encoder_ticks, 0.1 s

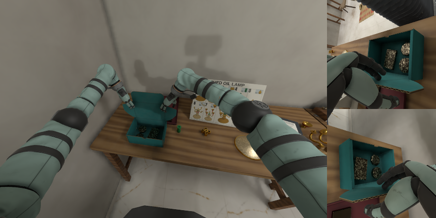R joints 90 19 -68 42 133 -86 -66, 600 23 194, 34 -2 -94, -51 84 -20, 42, tips 13 12 105, 18 66 106, 4 67 105. L joints 72 36 -23 39 124 -131 -77, 616 268 193, 34 -2 -94, 61 76 20, 43, tips 13 -11 105, 18 -67 106, 4 -67 105. Torso joints 276. Base. Head 5 37. Camera 130 9 611, 74 7 -67, 9 -100 -1
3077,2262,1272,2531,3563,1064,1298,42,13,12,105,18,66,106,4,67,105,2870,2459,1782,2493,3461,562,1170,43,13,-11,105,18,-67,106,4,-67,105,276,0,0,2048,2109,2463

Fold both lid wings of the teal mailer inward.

3062,2259,1270,2534,3545,1083,1290,26,13,19,105,18,59,106,4,61,105,2855,2453,1784,2497,3443,581,1154,25,13,-21,105,18,-59,106,4,-58,105,277,0,0,2048,2110,2464
